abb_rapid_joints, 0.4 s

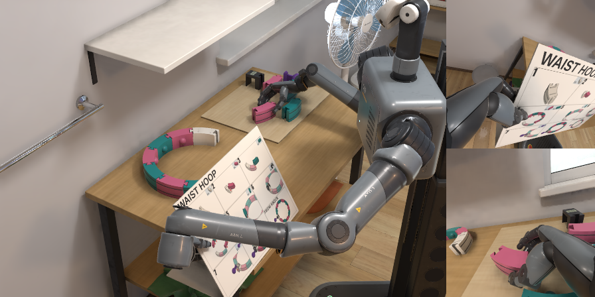R joints -25 13 47 117 66 -63 19, 362 -541 50, 53 52 -67, 70 -71 0, 50, tips 17 13 124, 27 80 125, 6 80 125, -16 80 121. L joints 45 48 -15 60 97 -104 13, 580 301 148, -67 -55 -50, -74 44 51, 0, tips 17 -39 124, 24 -52 125, 6 -53 124, -13 -54 121. Torso joints 614. Camera 510 1409 1205, 1 -82 -57, -100 0 -2
T_ROB_R: MoveAbsJ [-25.2,13.4,46.9,117.3,66.0,-62.8,19.2], vmax, fine, tool0;
T_ROB_R: g_MoveTo 50.4;
T_ROB_R: Set_thumb [16.8,13.0,123.7];
T_ROB_R: Set_index [26.6,80.1,125.0];
T_ROB_R: Set_middle [5.6,79.9,124.9];
T_ROB_R: Set_ring [-15.5,79.7,120.9];
T_ROB_L: MoveAbsJ [45.2,47.8,-14.9,60.3,96.9,-103.8,13.2], vmax, fine, tool0;
T_ROB_L: g_MoveTo 0.0;
T_ROB_L: Set_thumb [17.1,-39.1,123.7];
T_ROB_L: Set_index [23.9,-52.0,125.4];
T_ROB_L: Set_middle [5.6,-53.1,124.1];
T_ROB_L: Set_ring [-13.2,-53.7,120.7];
Set_torso [613.7];

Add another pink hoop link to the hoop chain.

T_ROB_R: MoveAbsJ [-25.3,13.3,46.6,117.0,66.1,-62.4,18.8], vmax, fine, tool0;
T_ROB_R: g_MoveTo 45.9;
T_ROB_R: Set_thumb [16.8,17.0,123.7];
T_ROB_R: Set_index [26.6,77.1,125.0];
T_ROB_R: Set_middle [5.6,76.9,124.9];
T_ROB_R: Set_ring [-15.5,76.8,120.9];
T_ROB_L: MoveAbsJ [45.1,47.8,-14.9,60.5,96.9,-103.8,13.3], vmax, fine, tool0;
T_ROB_L: Set_thumb [24.1,-71.1,107.7];
T_ROB_L: Set_index [21.9,-30.0,115.0];
T_ROB_L: Set_middle [5.6,-45.3,120.2];
T_ROB_L: Set_ring [-14.2,-50.7,119.7];
